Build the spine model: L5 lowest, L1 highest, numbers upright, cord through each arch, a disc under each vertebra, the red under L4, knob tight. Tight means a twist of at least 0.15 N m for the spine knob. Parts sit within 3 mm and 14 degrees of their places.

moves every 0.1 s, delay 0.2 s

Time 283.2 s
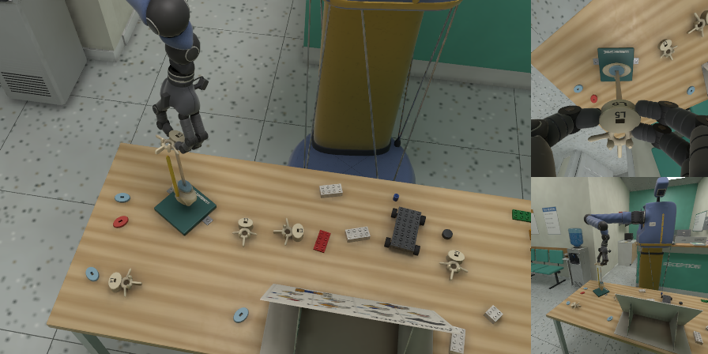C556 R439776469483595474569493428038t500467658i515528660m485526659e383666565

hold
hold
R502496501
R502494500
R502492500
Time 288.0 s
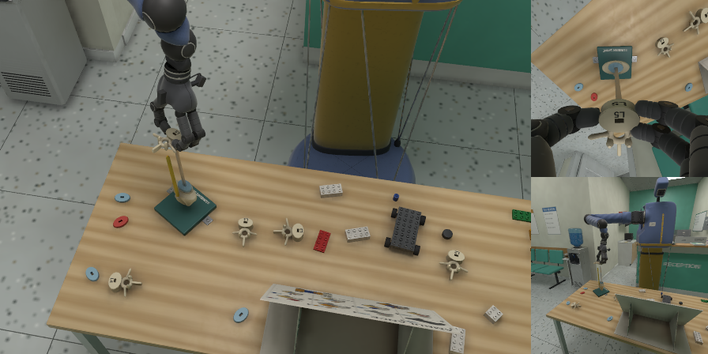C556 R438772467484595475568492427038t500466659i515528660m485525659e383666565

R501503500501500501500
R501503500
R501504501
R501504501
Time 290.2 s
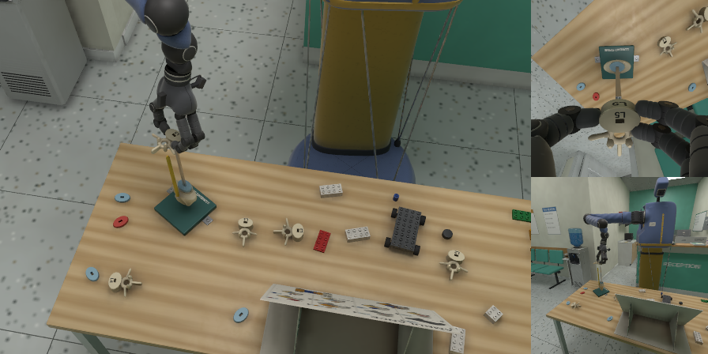C556 R438772466482596477568495427038t500466659i515528660m485526659e383666562

R502504502499499500500
R502504502499499500500
R501504501
R501503501499500500500
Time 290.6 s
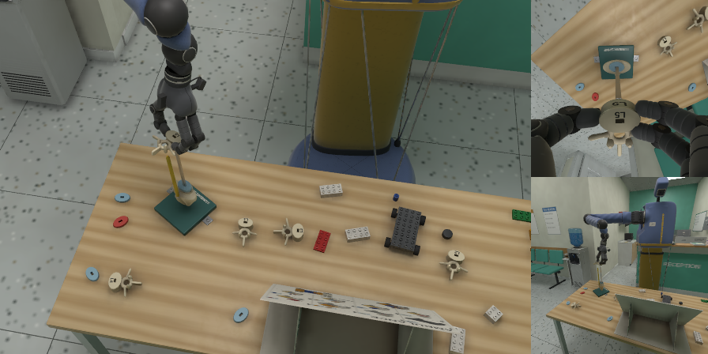C556 R438773466482596477568495427038t500466659i515528660m485526659e383666562

R502503501
R502503501
R501504500
R501503501
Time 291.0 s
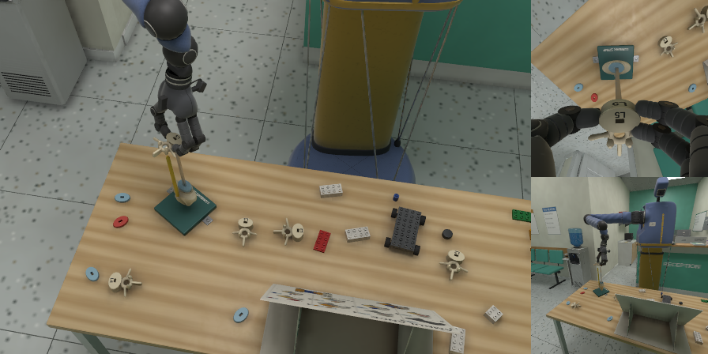C556 R438776467483595475568494427038t500466659i515528660m485526659e383667563

R501503501
R501504501
R501504501
R501498501t500506499i500490495m500496499
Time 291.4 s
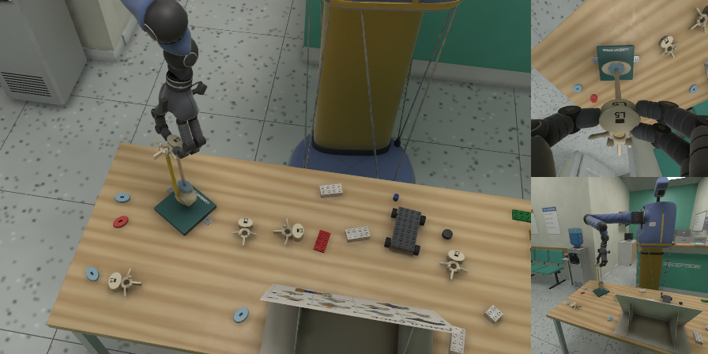C556 R438778466483595475568494427038t500466659i515528660m485526659e383667563

hold
hold
hold
hold
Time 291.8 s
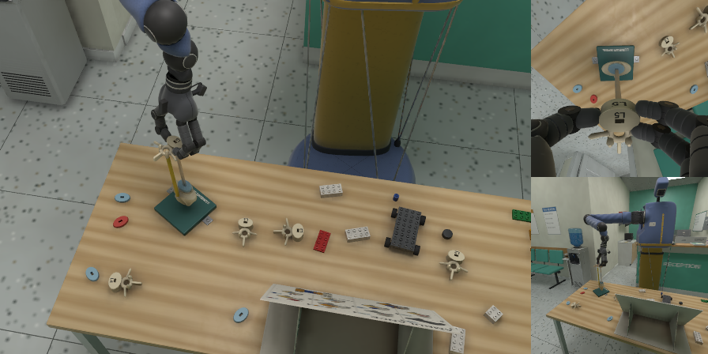C556 R438778466483595476568494427039t500466659i515528660m485526660e383667563

hold
R502494502
R502490502
R502487501
R501486500
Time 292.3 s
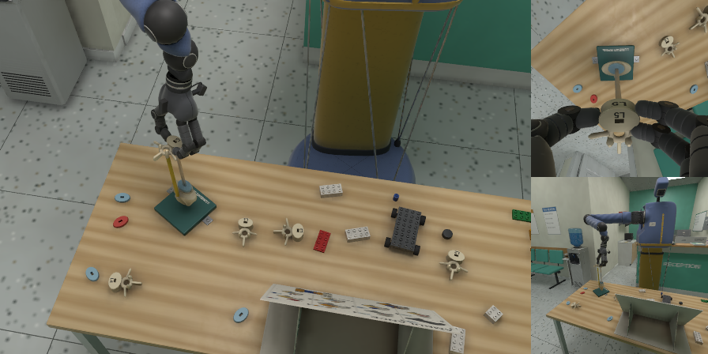C556 R438778466483595475568494427039t500466659i515528659m485525660e383667563

R501487501
R501489501
hold
hold
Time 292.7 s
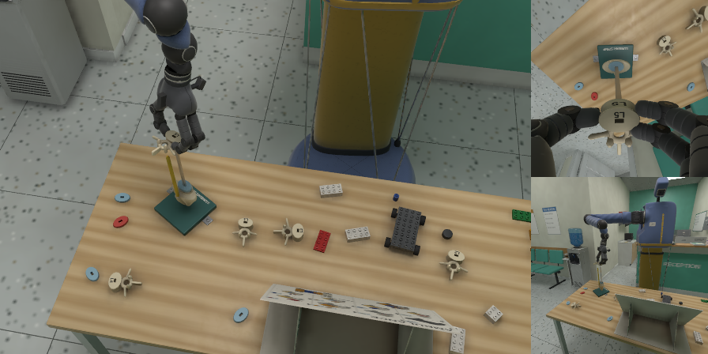C556 R438773467483595475568493427039t500466659i515528659m485525660e383666564

R502498501
hold
hold
hold
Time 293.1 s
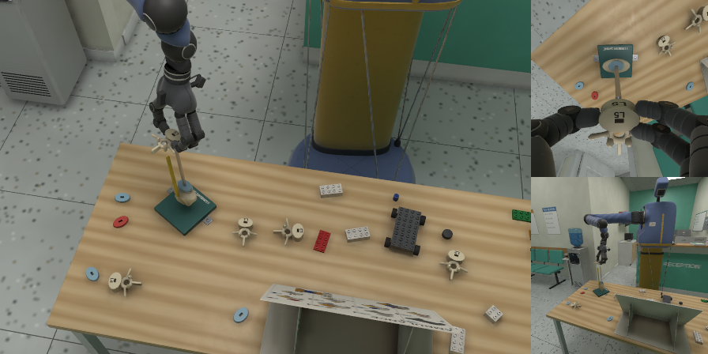C556 R438771466483595475568494427039t500466659i515528659m485525660e383666564

R501499501
R501502500
R501504500501500500500
R501504500
R501503500t500508498i500491496
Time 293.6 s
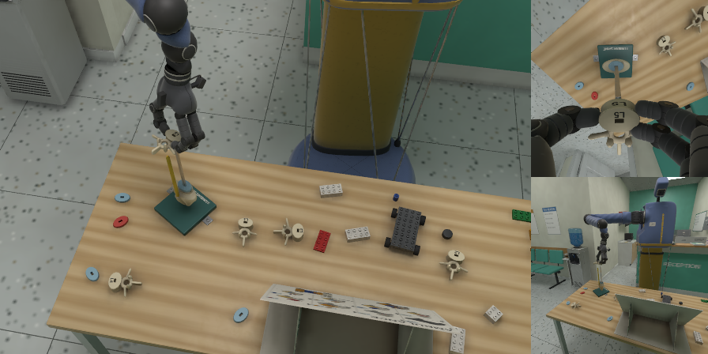C556 R438772466483595476568494427039t500466659i515528659m485525660e383666564

R501503500500501500500
R501503501
R501504501
R501504501
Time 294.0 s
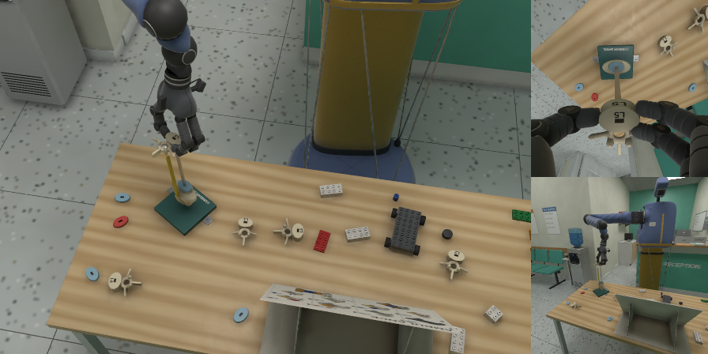C556 R438774466483596476568494427038t500466659i515528659m485525660e383666562

R501498501
hold
hold
hold
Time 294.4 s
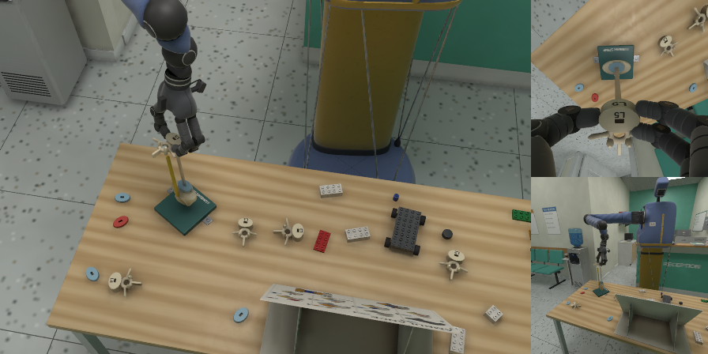C556 R438775466483596477568494427038t500466659i515528659m485525659e383667562

hold
hold
R502496501
R502494501
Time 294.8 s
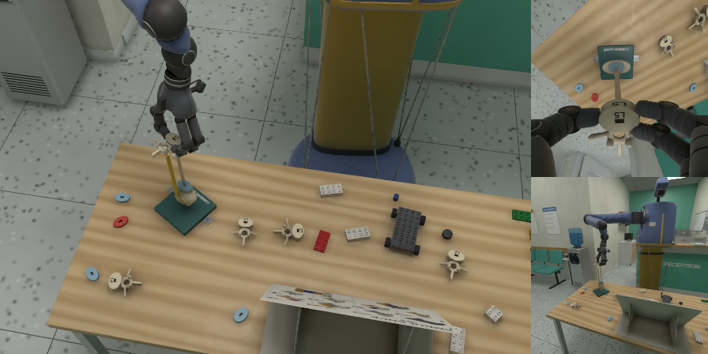C556 R438775466483596477568494427038t500466659i515528659m485525660e383667562

R502492501
R501491501
R501492501
R501494501
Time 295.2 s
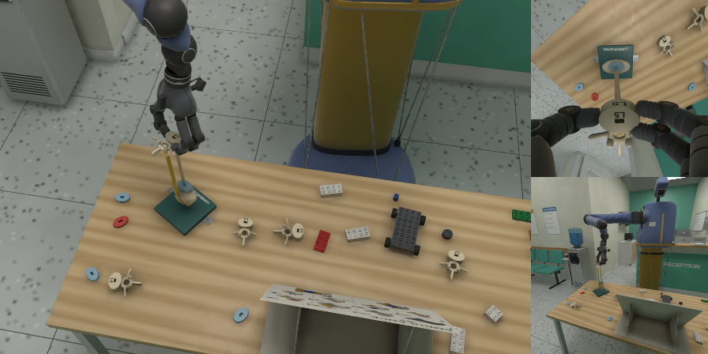C556 R438773466483596476568494427038t500466659i515528659m485525660e383666562

hold
hold
R502498501
hold
hold
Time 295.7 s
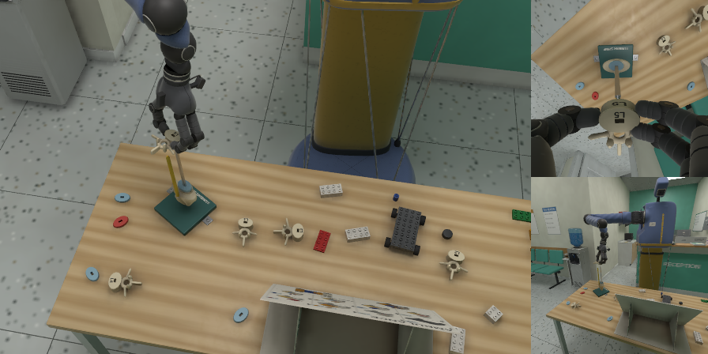C556 R438771466483596477568494427038t500466659i515528659m485525660e383666563

R502500502500500501500
R502503502
R502504502
R502504502
R502504502500499501500
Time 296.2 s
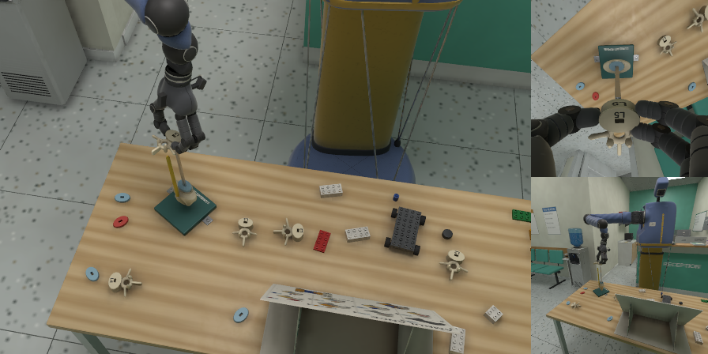C556 R438773466482596477568495427038t500466659i515528659m485525660e383666562

R502503502
R501503502
R501503501
R501504501
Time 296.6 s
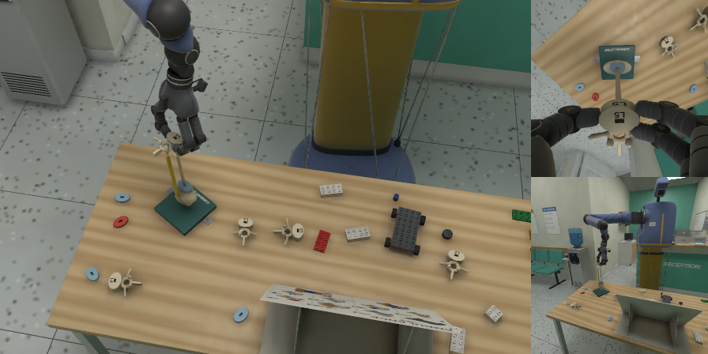C556 R438775466481595477568495427038t500466659i515528659m485525660e383667561

R501504501
R501504501
R502503501
R502503501
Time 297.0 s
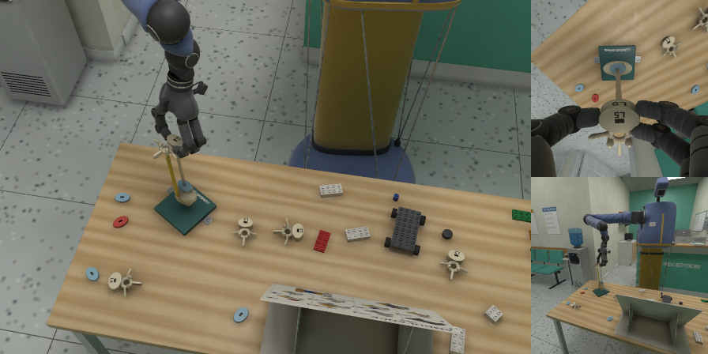C556 R438777466481595477568496427038t500466659i515528659m485525660e383667561

R501498501
R502497502
hold
hold
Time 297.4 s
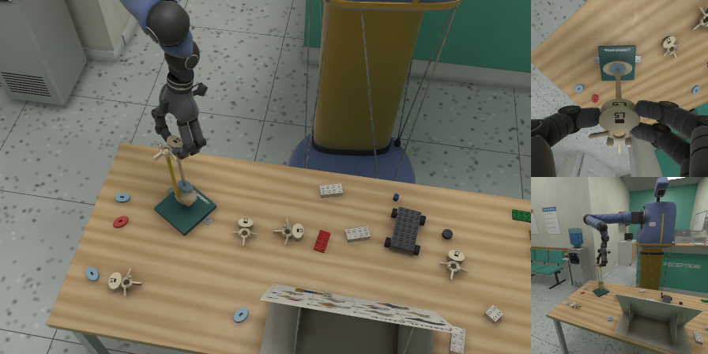C556 R438778466481595477568495427038t500466660i515528659m485525660e383667561

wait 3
R502500502500501500500
R503501502
R501498501
R502498502i500492497m500496498
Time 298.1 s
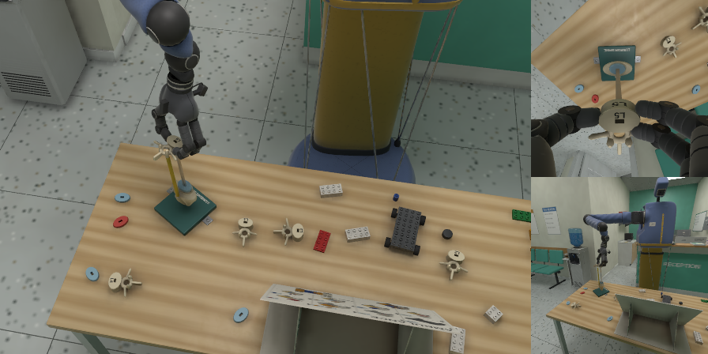C556 R438778466481595477568495427038t500466659i515528659m485525660e383667561

hold
hold
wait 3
R502498502501500498500
R502498501504499496500
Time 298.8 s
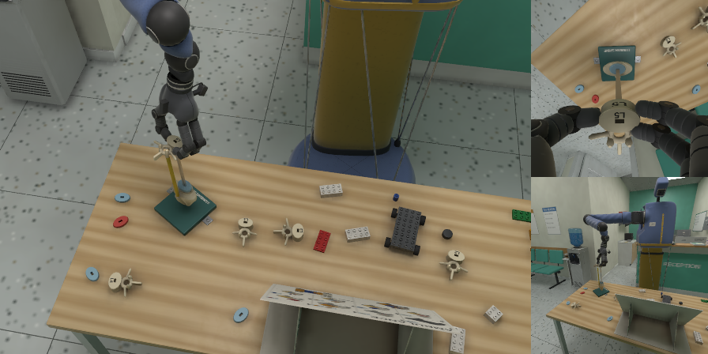C556 R438778466481596477568495426038t500466659i515528659m485525660e383667561

R501498501505499495500
R501498500506499494500
R501498500506499494500
R501497499506499495500
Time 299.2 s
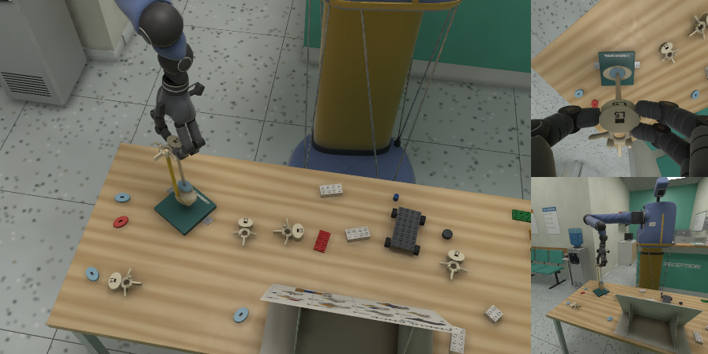C556 R438778467488598482568495427038t500466660i515528659m485526659e383667561

R501499500504499497500
R501501500
R501503501
R501503501
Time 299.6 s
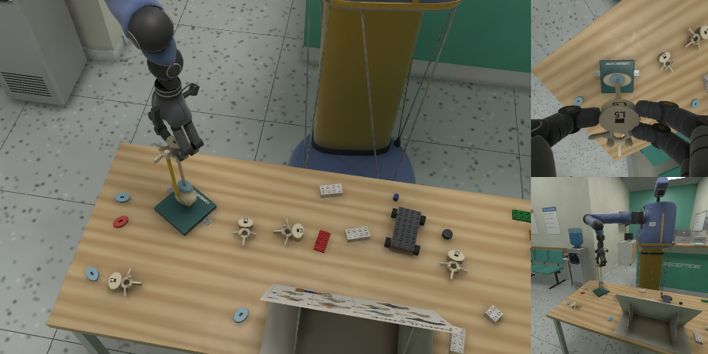C556 R438778466494599489569496428038t500466660i515528659m485526659e383667559

R501503501
R501502501
R502502501
R502503501
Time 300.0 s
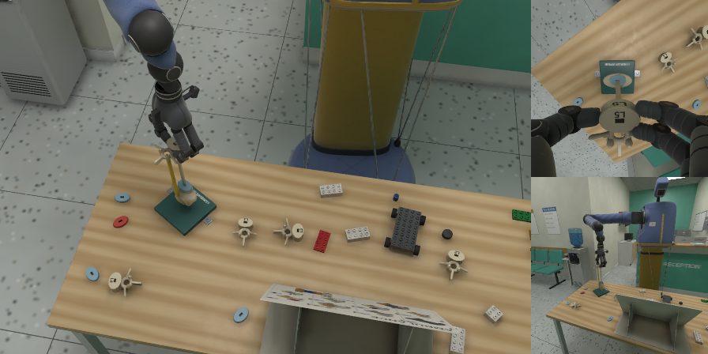C556 R438780466494599489569496428038t500466660i515528659m485526659e383667559

R501502501
hold
hold
R502501501
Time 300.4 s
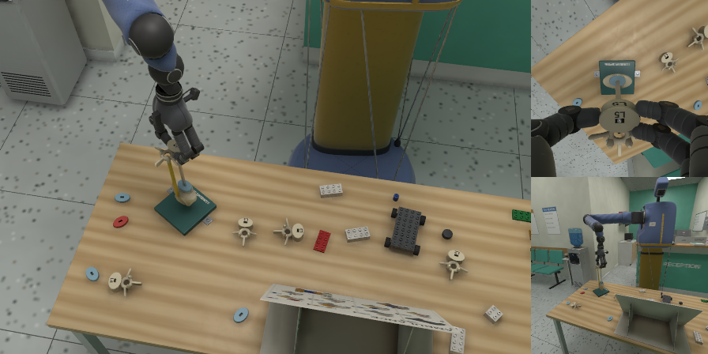C556 R438782466494599489569497428038t500466660i515528659m485526659e383668559

R502504501
R501508501498500501500
R501513501497500502500
R501517502496500504500
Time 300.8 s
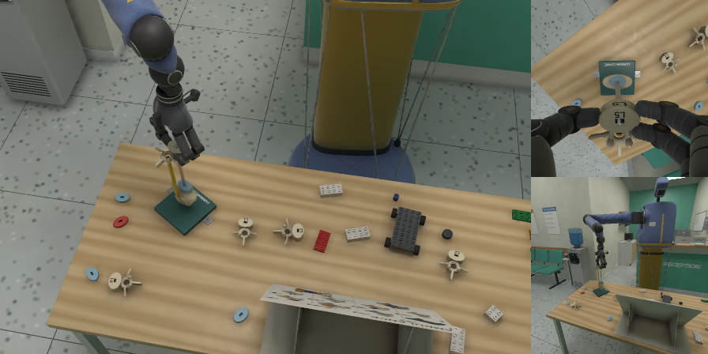C556 R438783466494599489569497428038t500466660i515528659m485526659e383668558

R502520501495500506500
R502523501493500507500
R502526502493500507500
R501527502494500505500
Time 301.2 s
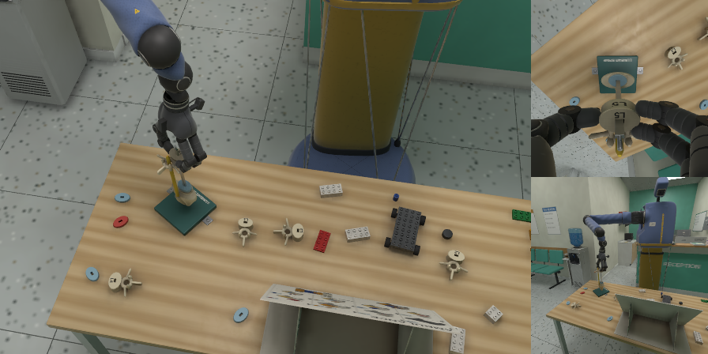C556 R438792466487598483569497428038t500466660i515528659m485525659e384670557

R501528502496500504500e500506495
R501527502e500504493
R502526502
R501525502
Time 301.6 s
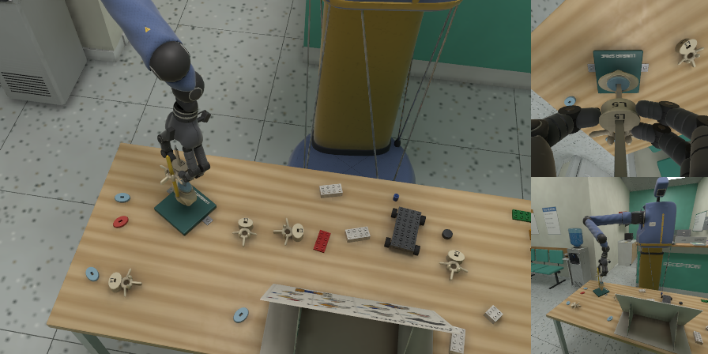C556 R438804466481595477569497428039t500466659i515529659m485526660e384673554

R501523502499500500500
R501519502
R501516502
R502511502
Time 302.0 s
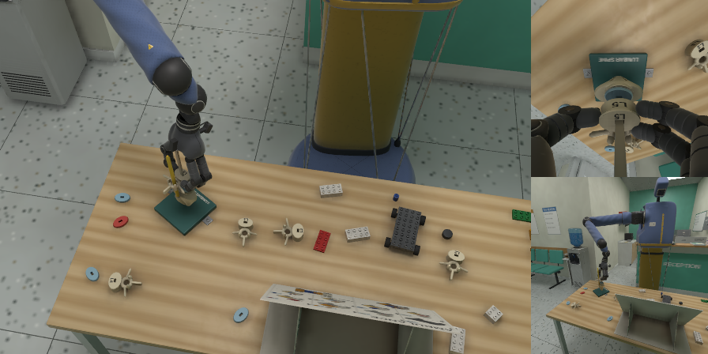C556 R438815466480595477569497428039t500466659i515529659m485526660e385676550

R502507502t500506498i500493499m500496499
R502504502t500502499i500498499m500499499
Rt500499501i500501500m500501500
Rt500498503i500502499m500502499
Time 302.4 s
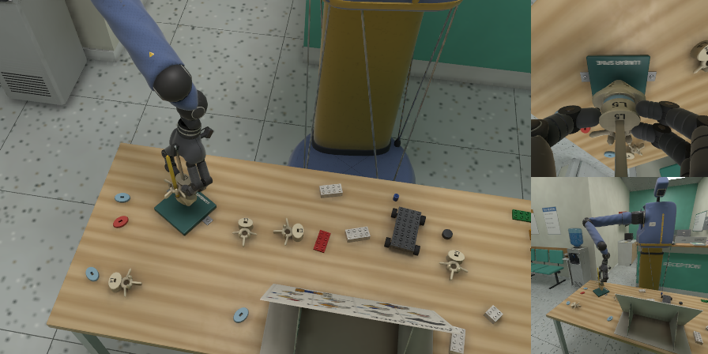C556 R438819466481595476569496428039t500466659i515529659m485526661e386678548

Rt500497506i500503500m500503499
Rt500496508i500505502m500504500
R501498500t500496505i500506505m500510504
Rt500499499i500505505m500511506
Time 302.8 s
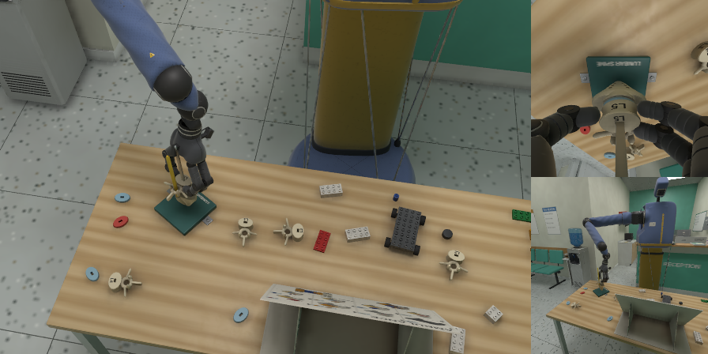C556 R438820466481595476569496428045t500463664i515531659m485529660e386678548

Rt500500496m500507504
Rm500501501
Rt500501497
Rt500500499
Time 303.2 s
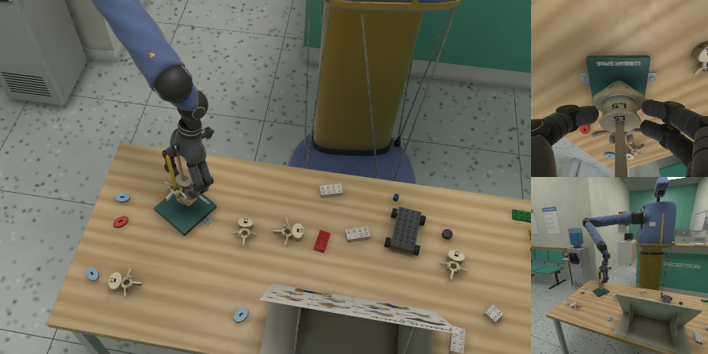C556 R438820466481595476569496428054t500461664i515537664m485539665e386678548

hold
hold
R502494502
R504489504
R510486508
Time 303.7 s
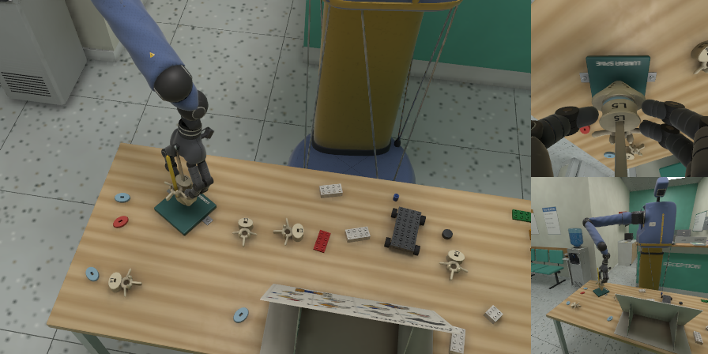C556 R438820466480595476569496428054t500461663i515537664m485538665e386678548

R516486512500501500500
R519492518500503500500
R518498524501505499500t500502498i500498497m500497496
R510501530501507498500t500501500i500499500m500498500
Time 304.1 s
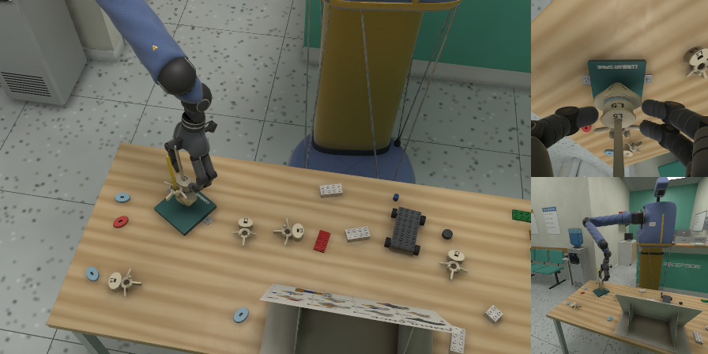C556 R441815469480595476569496428054t500461663i515537664m485538665e385677550

R499500532501509497500t500504500i500497500m500497500
R485497535501513497500t500501498i500501500m500501500
R474494536501517496500t500501500i500498498m500498498
R465494530501521495500t500503500i500496498m500496498
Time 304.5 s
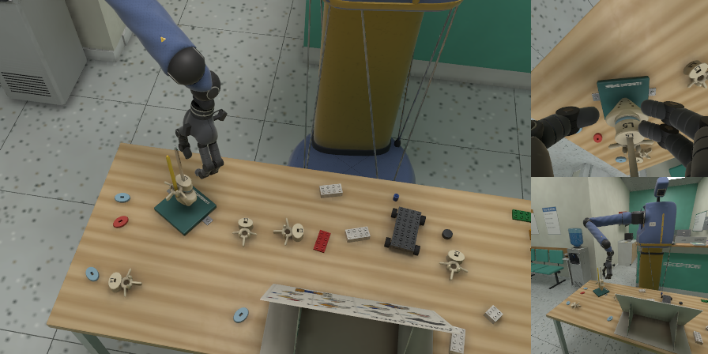C556 R446815479481596478563495422051t500462662i515536663m485536663e384677555

R460495521502524495500t500499500i500500498m500500498
R457499508503526496500t500500499i500501500m500501500
R457503495503528497500t500498498i500502499m500502499
R456508481503531497500
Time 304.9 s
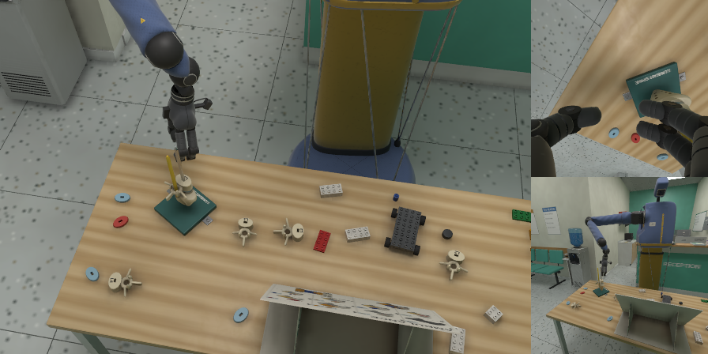C556 R431814493482597486535493407045t500465662i515533662m485533662e382672573

R454511470503534498500e501505470
R457514463503535499500e503506456
R461515457503535500500e507508444
R466516454503534501500
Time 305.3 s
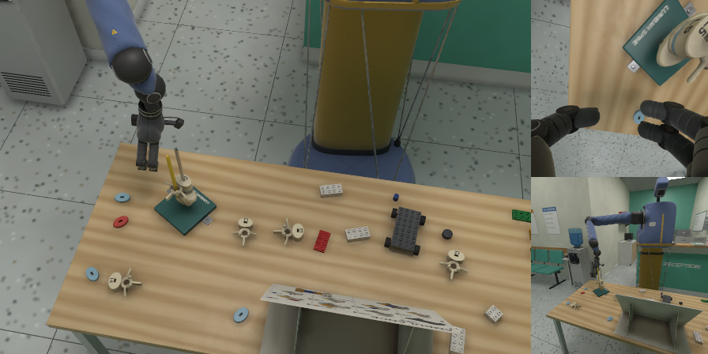C556 R414817488483599496496495400049t500464660i515535661m485535661e383673568

R471517454504533502500
R477518457503529503500
R483518462502524504500
R488519473502518504500
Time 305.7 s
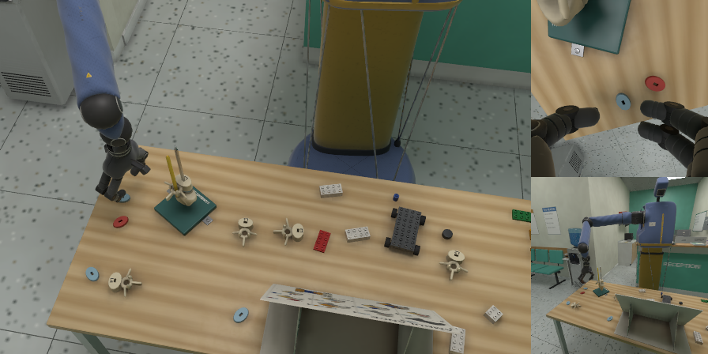C556 R397824470486599509446500416049t500464660i515535661m485535661e387677544

R493518480501513503500
R497515489500507502500
R500510495500503502500e508508484
R501505500e505504490
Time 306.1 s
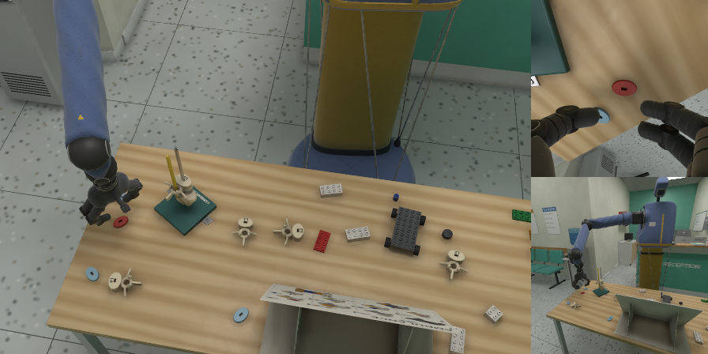C556 R389834455488598518420501440049t500464660i515535661m485535661e393685526

hold
hold
hold
R501503501
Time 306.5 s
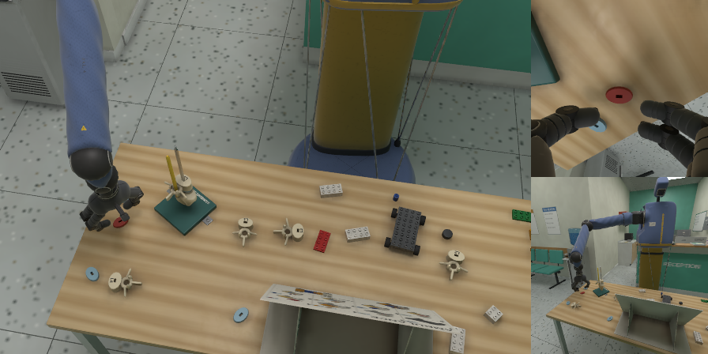C556 R389837453487597519418500442049t500464660i515535661m485535661e395686522

R502509502499499500500
R502513502
R502514502
R502514501
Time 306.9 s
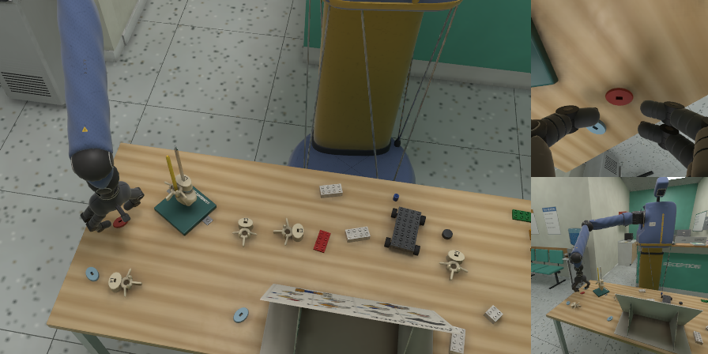C556 R389839453487597519419500442049t500464660i515535661m485535661e395687522

R502513501
R502510501
R501507501t500504499i500496499m500496499
R501503501t500512499i500488499m500488499
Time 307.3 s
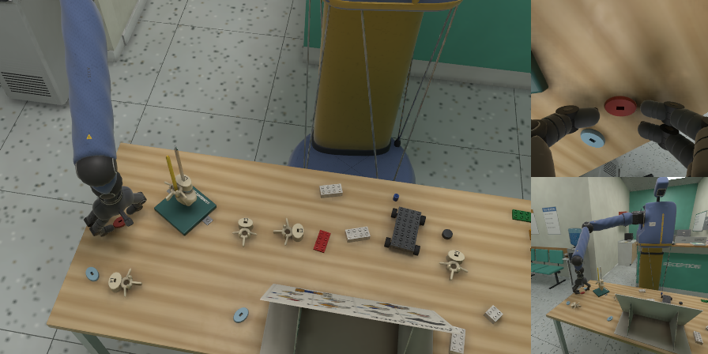C556 R390845454487597518419500441049t500464660i515535661m485535661e397691520

R501501501i500488500
Rt500506500i500495501m500495500
Rt500499499i500500501
Rt500501498i500498499m500500499
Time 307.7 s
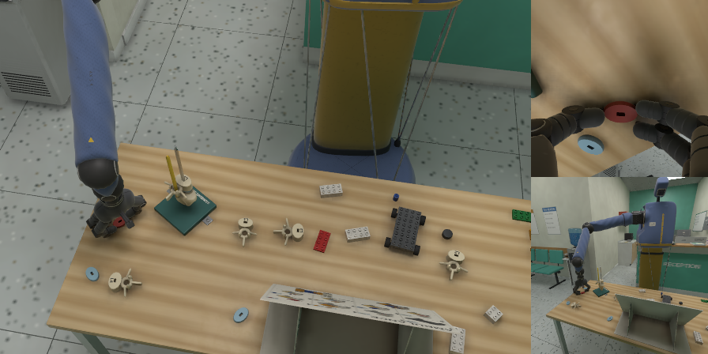C556 R390848453486597518419499441035t500470659i515529660m485526660e397692520

Rt500503498m500499499
hold
R501495502i500497500m500499500
R502487502500499499500
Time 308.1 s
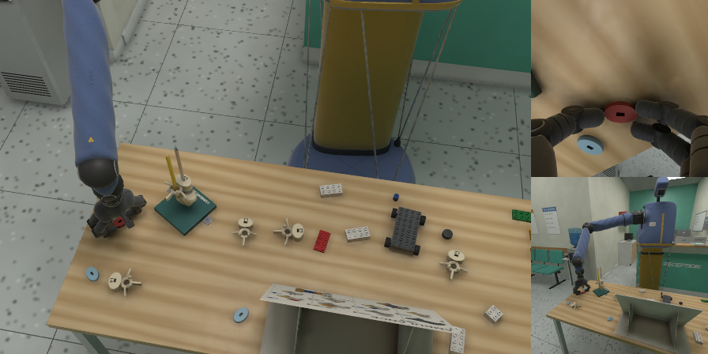C556 R390848453486598518419499441035t500470659i515529659m485525659e397692520

R504475501500497499500m500499500e496488503
R506464501500493499500i500496499e493481508
R512454501499486498500t500503499m500498499e490478514
R517447502499479497500
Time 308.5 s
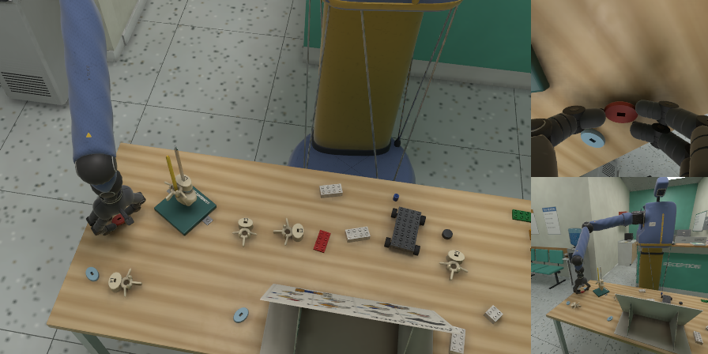C556 R390844454487598517420500440033t500471658i515529660m485525659e395689522

R522441503499472496500
R526439504499467496500
R528438504499464497500
R529438504499463498500e492480526
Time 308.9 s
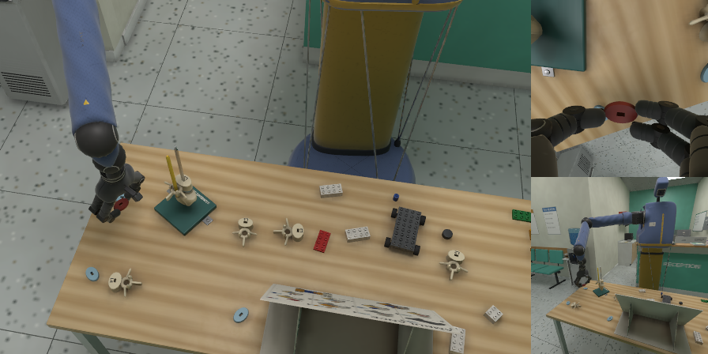C556 R397822454486598511441501419033t500471659i515529660m485524659e390678533

R531439505499463499500
R533440507499463500500
R535444510500461501500
R538448513500460502500
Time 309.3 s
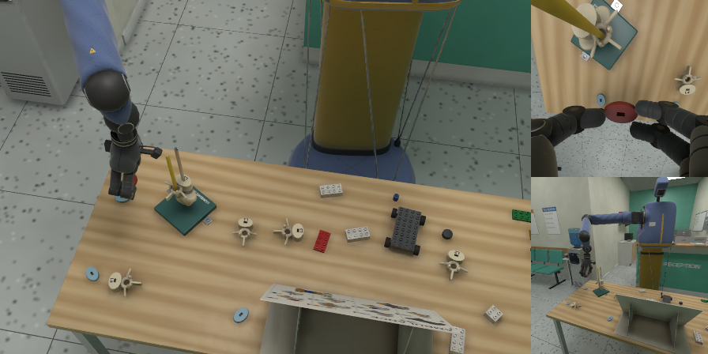C556 R409796456485599500492499400033t500471659i515529660m485524659e385669548

R540460515500464503500
R540471516500468503500
R536483515500473503500
R529492514500479502500
